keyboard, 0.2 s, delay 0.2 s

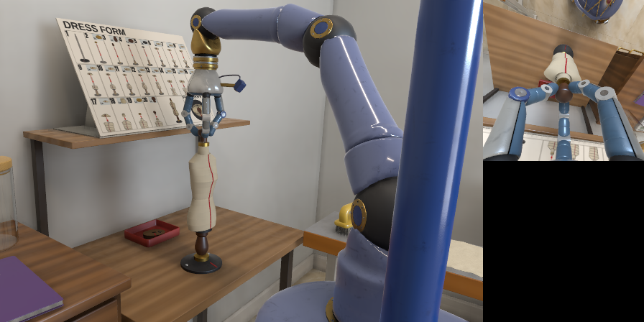R -87 139 963, 0 100 0, -77 -1 -64, 20, tips 0 -17 145, 17 8 145, -16 11 145. Base. Camera 492, 1 21 98, 100 -4 0

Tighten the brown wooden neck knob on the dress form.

> e23 x15
